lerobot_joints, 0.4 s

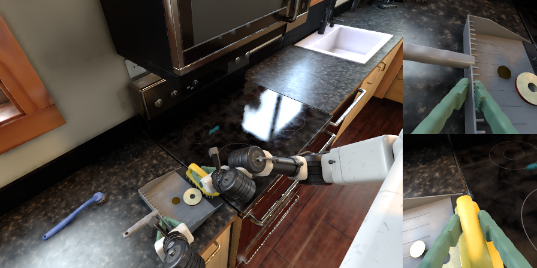R joints 55 10 -48 110 -65 -104 -60, 589 -87 78, 78 -13 -62, -17 -99 0, 25. L joints 60 40 -75 122 0 -69 -102, 553 117 32, 75 -22 -63, -18 -98 13, 2. Torso joints 513. Camera 197 243 759, 54 -49 -68, -70 -71 -5
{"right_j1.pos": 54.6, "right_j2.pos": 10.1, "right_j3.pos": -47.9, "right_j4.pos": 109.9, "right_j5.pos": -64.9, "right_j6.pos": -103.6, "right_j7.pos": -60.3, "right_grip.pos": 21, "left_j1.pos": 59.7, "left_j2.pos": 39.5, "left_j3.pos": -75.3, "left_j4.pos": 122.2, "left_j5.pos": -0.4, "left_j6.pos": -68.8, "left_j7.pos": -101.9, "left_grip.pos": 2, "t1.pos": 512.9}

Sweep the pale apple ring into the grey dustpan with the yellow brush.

{"right_j1.pos": 54.0, "right_j2.pos": 8.7, "right_j3.pos": -44.9, "right_j4.pos": 110.7, "right_j5.pos": -64.3, "right_j6.pos": -104.2, "right_j7.pos": -64.5, "right_grip.pos": 0, "left_j1.pos": 59.6, "left_j2.pos": 39.6, "left_j3.pos": -75.2, "left_j4.pos": 122.3, "left_j5.pos": -0.3, "left_j6.pos": -68.6, "left_j7.pos": -101.8, "left_grip.pos": 0, "t1.pos": 513.0}
